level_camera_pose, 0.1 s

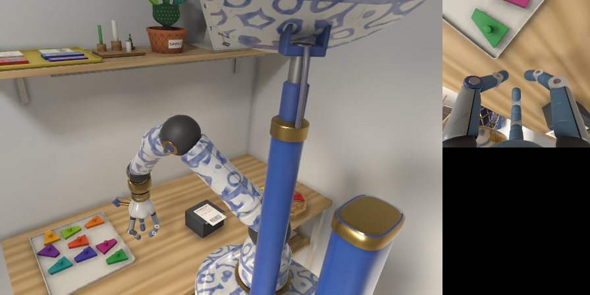R -235 766 837, 1 100 -1, 62 1 79, 32, tips 0 -24 147, 21 12 146, -21 12 147. Base. Camera 856, 2 44 90, 100 -5 0
R441691459501600499562501579032t500500500i500500500m500500500 B500500500

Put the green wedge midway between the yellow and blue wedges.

R428695453500600499572500569033
